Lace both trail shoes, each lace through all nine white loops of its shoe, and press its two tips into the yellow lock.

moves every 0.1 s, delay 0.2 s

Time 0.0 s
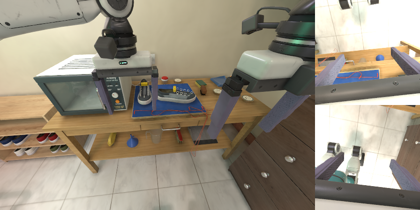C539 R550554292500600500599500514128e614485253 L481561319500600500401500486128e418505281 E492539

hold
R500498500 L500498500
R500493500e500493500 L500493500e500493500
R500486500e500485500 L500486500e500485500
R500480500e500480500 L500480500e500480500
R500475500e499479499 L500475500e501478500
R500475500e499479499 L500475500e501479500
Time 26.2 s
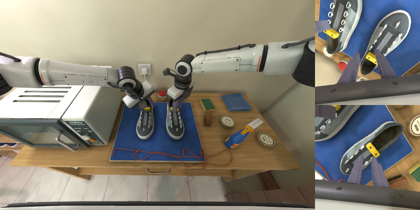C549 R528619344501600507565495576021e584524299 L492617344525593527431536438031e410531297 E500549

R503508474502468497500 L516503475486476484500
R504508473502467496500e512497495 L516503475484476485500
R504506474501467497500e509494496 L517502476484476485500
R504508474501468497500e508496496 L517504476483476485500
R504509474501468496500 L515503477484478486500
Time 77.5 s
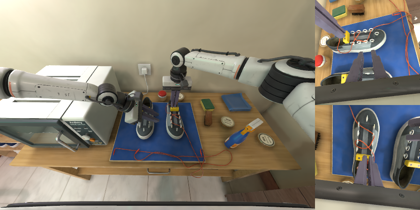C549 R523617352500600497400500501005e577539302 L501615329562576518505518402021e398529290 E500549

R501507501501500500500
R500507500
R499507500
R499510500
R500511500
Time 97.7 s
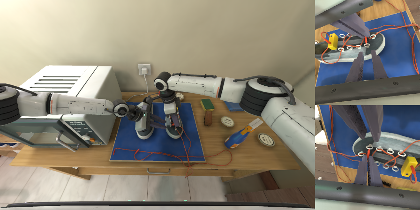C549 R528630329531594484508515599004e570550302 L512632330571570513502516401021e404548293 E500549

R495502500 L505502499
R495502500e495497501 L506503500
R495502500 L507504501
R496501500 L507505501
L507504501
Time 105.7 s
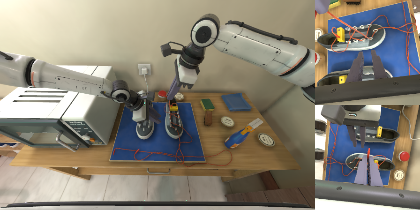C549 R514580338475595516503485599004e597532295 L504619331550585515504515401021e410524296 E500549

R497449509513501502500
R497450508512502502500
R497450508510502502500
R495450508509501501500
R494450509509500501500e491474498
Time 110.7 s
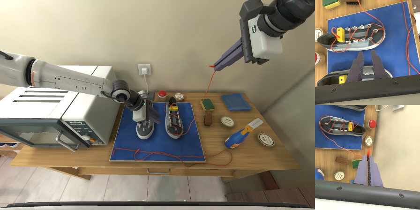C549 R556559350485586549505451587005e622528274 L504620331550585515504515401021e410524296 E500549

R495543542e486517517
R494550529500500501500e490518512
R492556513499500502500
R490555493498500503500
R490553477497499504500 L503499501
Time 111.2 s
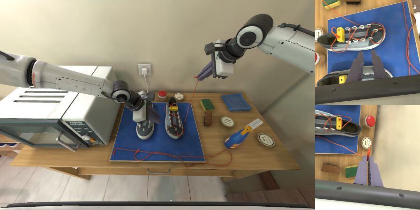C549 R553586367484586548505452588005e616538281 L504620331550585515504515401021e410524296 E500549

R490552469497499504500 L515500504499500501500
R489552467496499504500 L527501507498499502500
R490552466496499504500 L531502508497499503500
R492551465496499504500e506518487 L530503508498499503500
R494544466499500504500e509514484 L526506506498499503500
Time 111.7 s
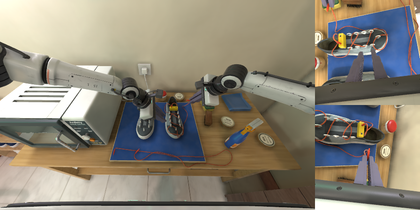C549 R547616351477588542507458591005e620550275 L513620333547587513504512401021e420525300 E500549

R496537469501500504500 L522509504498499502500
R491527477501499505500 L517510502499500502500
R486518487501499506500 L512509501
R489509494 L506505501500500501500
R496502498500500501500 L502502500
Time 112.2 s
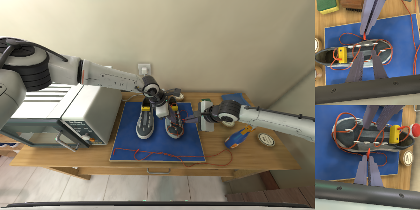C549 R542634337469585543510458590005e623557268 L525624335544589510504509401021e433530303 E500549

hold
hold
R498500502500500501500 L501502500500500507491
R495499502500500502500 L502504501500499515500
R494498501 L503504500500499518500
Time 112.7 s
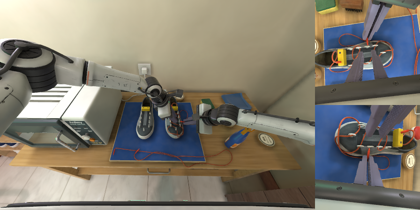C549 R541635336468585543511459590005e623558268 L525625335542590510504509401021e435530303 E500549

R495498500 L502504501500500519500
R494498500 L501504501500500519500
R494498500 L502503500501500517500
R495498500 L503504499501500510500
R495498500 L503507500e509512499
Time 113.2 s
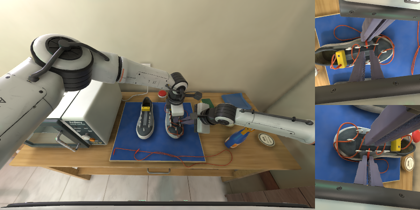C549 R538634337466584542511459590005e622559269 L526627336509599510501510400012e456528302 E500549

R496498500 L503508502e501515501
L503507502e500510500
L502504500e499505500
hold
hold
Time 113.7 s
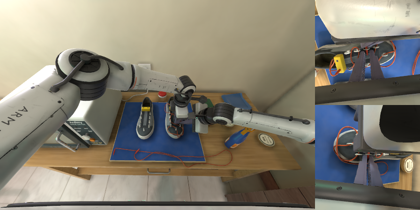C549 R536633337466584542511459590005e621559270 L528631336503599510501510401012e463534300 E500549

L500500500500500500487
hold
hold
hold
hold
hold
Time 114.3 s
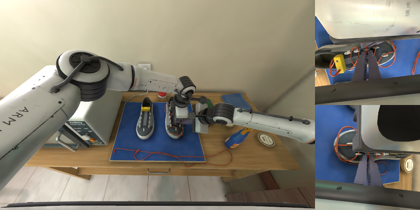C549 R536633337466584542511459590005e621559270 L528631336503599511501511401004e463534300 E500549

hold
hold
R500500500500500500510
R500500500500500500506
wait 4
R501497499
R504491496
R505489496 L497499500500500501500
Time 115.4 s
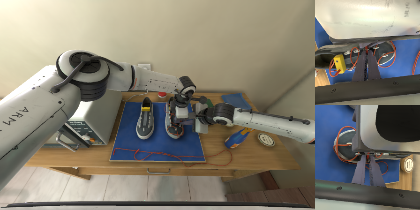C549 R536633337466584542511459590011e621559270 L528631336503599511501511401004e463534300 E500549

L491496500500500503500
R500496500500500503507 L487494500500500505500
R499491501500500508500 L486493500500500506500
R498488502499500508500 L487494500500500504500
R497489503497500504500 L489495499500500502500
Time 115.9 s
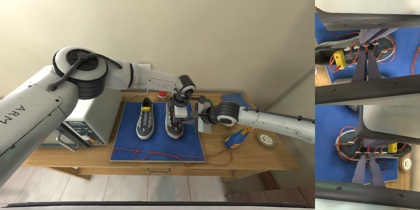C549 R537629336464583543513459590011e624556267 L524629336498599511500511401004e463532300 E500549

R494491504495500503500 L491496499
R493493505494499504500 L492496500
R493494506494499498500 L495496501496500493500
R492495506493499487500 L499494503490500480500
R491495506493499478500 L500493507487500475500
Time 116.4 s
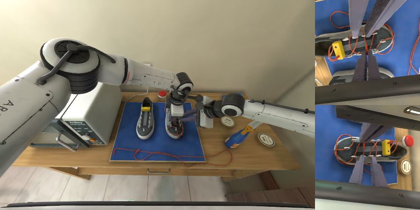C549 R535624337456582537515466593018e624555268 L519627335495599511500511401004e459529301 E500549

R492494507494500474500e455485547 L500495511486500479500
R494493507494501475500 L501497512486500485500
R495493506494501479500 L501497512487500487500
R494498505495500486495 L500497510490500490500
R493505503 L500499504495500495500
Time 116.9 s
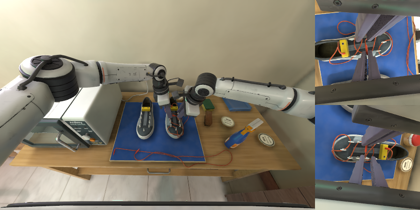C549 R530620341493597524503476597018e599548293 L519623340532594486500485401004e442542303 E500549

R494507502500500499500
R497505501 L501500500501500500500
R498503501
R499502500500500500487
hold
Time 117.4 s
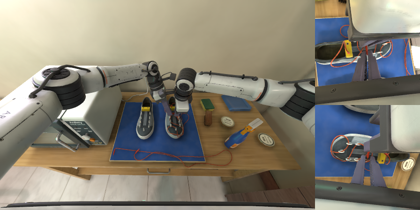C549 R528622343502598521501479598013e593548296 L519623342539590479498478402004e442544303 E500549

hold
hold
R500500500
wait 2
L500499500500500500510
L500500500500500500508
hold
L500500500
hold
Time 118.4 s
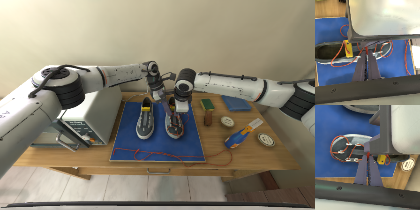C549 R527622343502598521501479598005e593548296 L519623342539590480498479402004e442544303 E500549

hold
R501502500500500498500 L496497501
R502506500500500493500 L488492502
R502511500500500489500 L485495502502500496509
R503513500500500486500 L488505501506499490500
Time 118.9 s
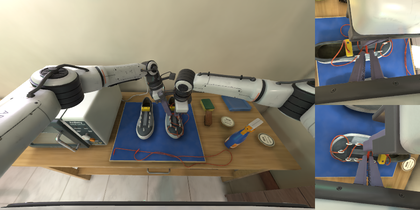C549 R528623343505598521501479598005e592548296 L517622342539590480498479402012e442544303 E500549

R503510500500500488500 L491512500509498485500
R501504500500500494500 L493512499510498484500
L493511499510498484500
L493512500510498484500
L494509500508499487500
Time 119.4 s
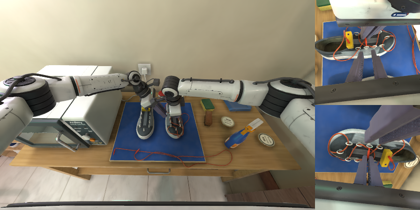C549 R529628343522595521497480598005e582549300 L511626343561579495498496400021e417551298 E500549

R500500500 L497504500
hold
hold
hold
R497502500 L502501500500500500491
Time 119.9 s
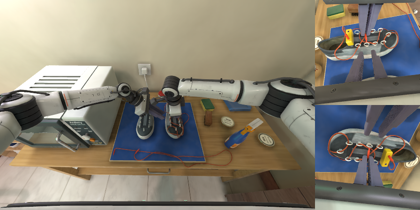C549 R529628343522595521497480598005e582549300 L510629343570572501499503400021e410557294 E500549

R495503501 L505502499
R495503501 L505503499
R494503500 L505503500
R494502500 L505502500500499500500
R494501500 L504502500
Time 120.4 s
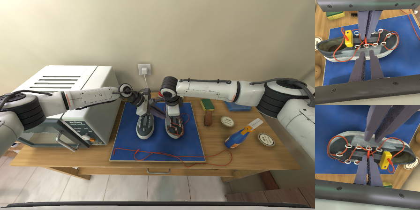C549 R527629343522595520497480598005e580550300 L512629343570572501499503400012e411557294 E500549

R494501500 L504503500
R494502500 L505504500
R496501500 L506503500
L505503500
L505504500
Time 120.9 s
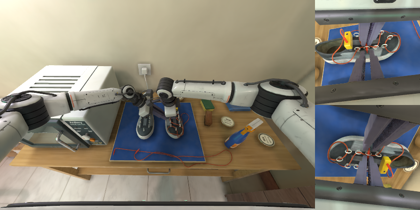C549 R524630343522595520497480598005e577551300 L515631343570572502500503400012e414558295 E500549

L505503500
L503502500
hold
hold
L500500500500500500487
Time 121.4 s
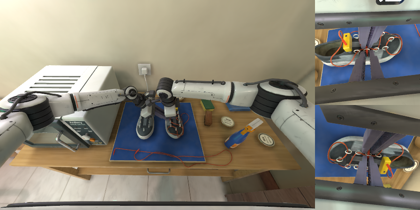C549 R524630343522595521497480598005e577551300 L517632343570572502500503400012e416559295 E500549

hold
hold
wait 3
R500500500500499500510
R500500500500499500506
hold
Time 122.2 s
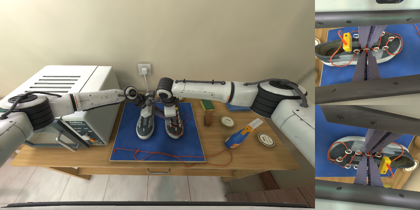C549 R524630343522595520497480598005e577551300 L517632343570572502500503400004e416559295 E500549

hold
R500496500
R500489498
R499484498500500500507 L496500500500500502500
R499483499 L490500501500500506500
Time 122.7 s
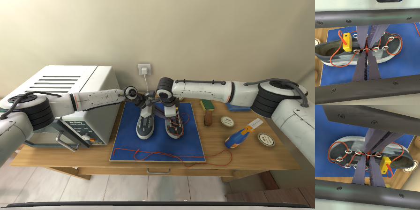C549 R524628343522595521496480598011e577550300 L517632342570572502500503400004e416559295 E500549

R499487500500501503500 L486500501500500509500e501481506
R497493501500500508500 L486501500500500510500e502480506
R495498501500500512500 L487501500500500507500e499486503
R495501500500500514500 L488500500
R495501501500500514500e525503491 L492495500500500505500
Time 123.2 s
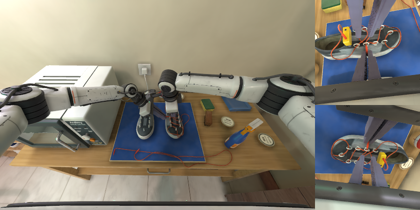C549 R523622343514597521498479598018e583548299 L511633343560580502499503400004e415551298 E500549

R495500501500500514500 L498487500500501512500
R495500500500500514500 L502482501500501517500
R495501500500500514500 L503481502500500519500
R495500501500500511500 L502486502500499515500
L501494502
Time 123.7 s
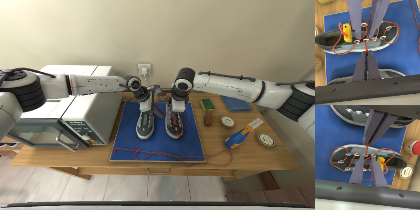C549 R520622343490597521503479598018e593550295 L508628343546589502498503400004e420542300 E500549

L500499501500500501500
hold
hold
hold
hold
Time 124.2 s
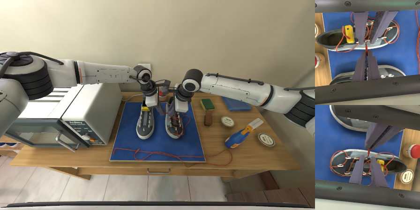C549 R519622343481596521505480598018e597552293 L509624344534594502499503400004e428535302 E500549

L501500499
hold
hold
hold
R498502501500500500495
R496505502
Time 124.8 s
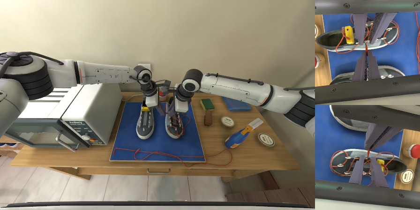C549 R519622343481596521505480598018e597552293 L509624343534594502499503400004e428535302 E500549

R495506502500500501500
R495506501
R497503501
hold
hold
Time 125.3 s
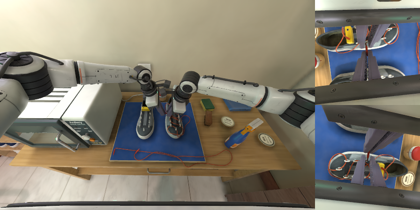C549 R517624344480596521505480598013e596554293 L509624343534594502499503400004e428535302 E500549

R500500500500500500487
hold
R500500500
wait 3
L500500500500500500510
L500500500500500500508
hold
hold
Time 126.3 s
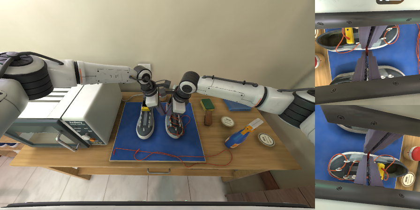C549 R516624344480596521505480598005e595554293 L509624343534594502499503400004e428535302 E500549

hold
hold
R501499500 L496497500
R502498500 L489490500
R501486502 L486488498504499495509
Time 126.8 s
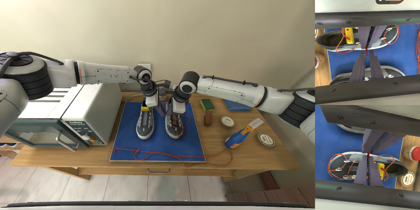C549 R516624344480596521506480598005e595554293 L509624343534594502499503400012e428535302 E500549

R498466505 L490493492510497485500
R497453508502500500500 L495496490511497483500
R497449509506500500500e501474504 L499498493
R500450509508500500500 L501499498501500498500
R501450508509500500500
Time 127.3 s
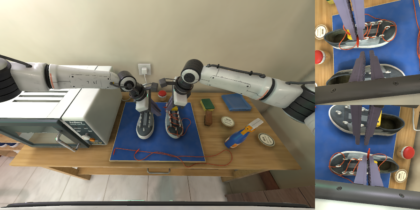C549 R516608346480595524506477597005e596545295 L504620340550585515504515401021e410534297 E500549

R499449508508500500500
R498449508507500500500
R497450508506500500500
R495450508505500500500
R495451508504500500500e491473502
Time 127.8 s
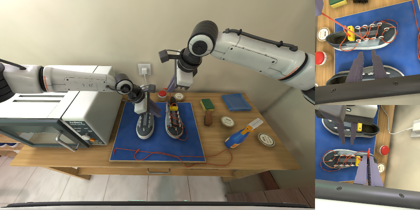C549 R516583350480591537506464593005e597535295 L504619340550585515504515401021e409534297 E500549

R495452508504500500500
R495455508505500501500
R496462506504500501500
R498474504503500500500
R499488502
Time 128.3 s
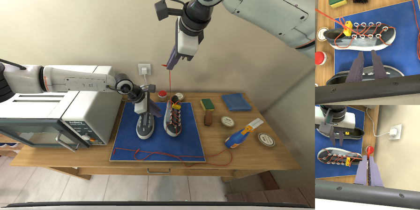C549 R513554355479587545506455589005e591521296 L504620340550585515504515401021e409534297 E500549

hold
hold
hold
hold
hold
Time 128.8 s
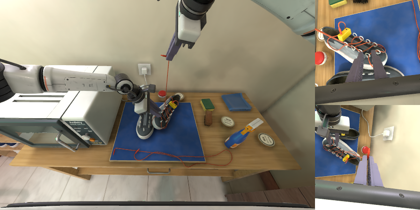C549 R512549356480586547506454588005e590519296 L504619340550585515504515401021e409534297 E500549

hold
R504498495 L500497500
R509497491 L500493500
R511496490 L500491500
R511496491 L500492500
R511498491 L500495500
R512499492
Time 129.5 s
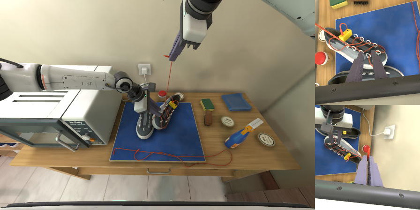C549 R516548352479586547506453588005e595519294 L504617340550585515504515401021e409532297 E500549

R513499493
R513499493
R513500493
R513501494
R514501495
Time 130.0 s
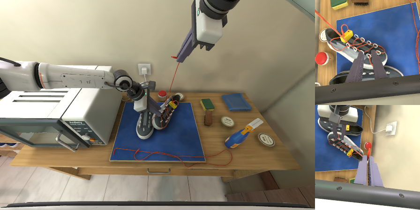C549 R523548348479586547506453588005e601520291 L504616340550585515504515401021e409532296 E500549

R514500495
R512500495
R509500496
R505500498
hold
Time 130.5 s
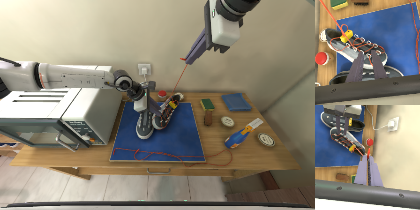C549 R530548345479586547506453588005e607522287 L504616340550585515504515401021e409532296 E500549

hold
hold
hold
L494506499495496497491
L488512499489491494500
L485514499487490494500
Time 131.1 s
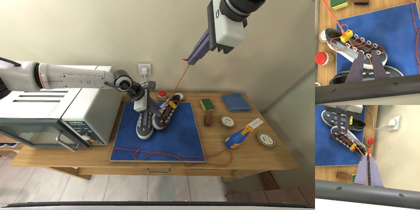C549 R531548345480586547506454588005e607522287 L503617340551585514506512401021e407533296 E500549

L485513499488490494500
L486512499489491494500
L488511499490492495500
L493507500494495497500
hold
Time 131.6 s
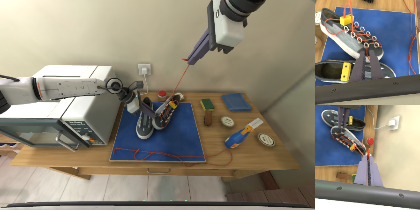C549 R531548345480586547506454588005e607522287 L496623340559581505523490403012e402542293 E500549

hold
hold
L503503500
L505507500
L505508500
L505507500
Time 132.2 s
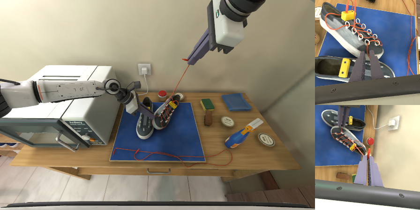C549 R531548345480586547506454588005e607522287 L496625340560580504525486404012e402545292 E500549

R500500500 L503504501500499501500
hold
hold
L500500500500500500487
hold
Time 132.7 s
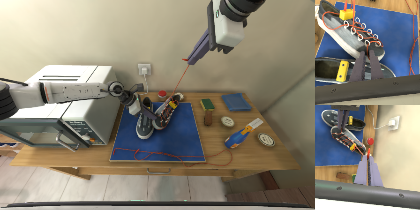C549 R531548345480586547506454588005e607522287 L497628340559581505526486405012e403545293 E500549

hold
hold
L500501501
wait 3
L498499496499493504500
L496497493497486508500e504467505
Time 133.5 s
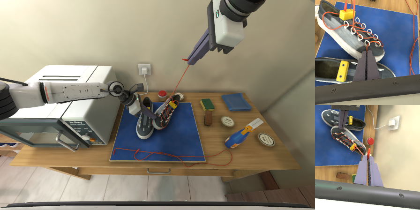C549 R531548345480586547506454588005e607522287 L497628340559581505526486405001e403545293 E500549

Re501497499 L497495491497483509500e512462506
L497497491496482510500
L497499490496482510500
L497500489496483510500
L499501489496483510500e519488506
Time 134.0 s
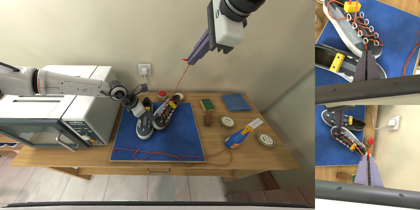C549 R531548345480586547506454588005e608521287 L496626336546588514550487414001e407531296 E500549

L501502489496482510500e518495506
R501496500 L502504488496482509500
R502492499 L503505489496482509500
R502490499 L504506489496482510500
R502490499 L505506490496483510500
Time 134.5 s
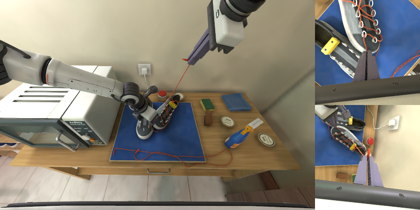C549 R531547345480586546506454588005e608521287 L496628329521596518579495439001e422523300 E500549

R502490499 L505506490496485508500
R502491499 L504505491497487507500
R502491499 L503503495499492504500
R502491499 L501501498
R501494499
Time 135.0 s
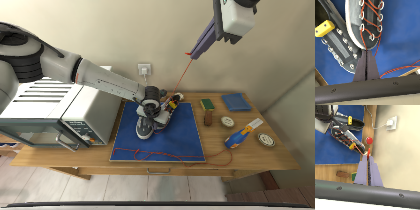C549 R532542344480586546506454588005e607519286 L498630325501599515593505463001e435523302 E500549

R500498500
hold
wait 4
L499500501
hold
hold
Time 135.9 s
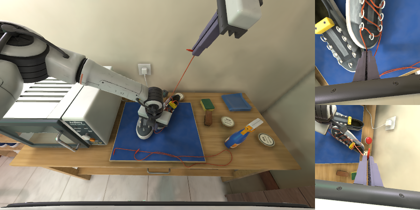C549 R533540344480586547506454588005e607518286 L498631324500599515593505465001e436523302 E500549

hold
R510501487497500500500 L502492502499500500500
R520501474494499500500 L503484505498500500500
R524502469493498499500 L504481507498500500500
R523505468492498499500 L505482508
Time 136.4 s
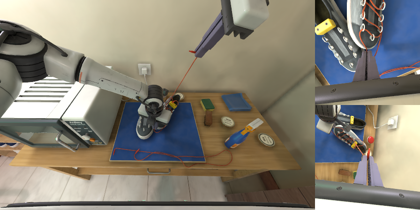C549 R537540338479588543505457590005e611518283 L499627325500599514593505465001e436522302 E500549

R523508468492499499500e519503482 L506485511499500500500
R523509468492499499500e519504481 L508487512498500500500
R523511468492499499500e519506480 L510490513498500500500
R522513468492498499500 L510492515
R522515469492498499500 L510494516499500500500
